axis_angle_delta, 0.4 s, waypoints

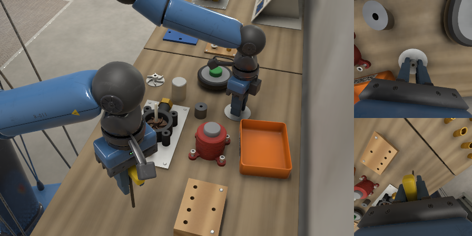R 475 -129 159, 0 0 -100, -52 -86 0, 22. L 592 302 16, 0 0 -100, 22 98 0, 20. Base. Camera 692 -474 711, -25 67 -70, 93 36 2

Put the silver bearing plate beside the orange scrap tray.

right position: 0.0 0.0 0.0; gripper: 0.0
left position: 0.0 -0.1 0.0; gripper: 4.0
base: 0.0 0.0 0.0
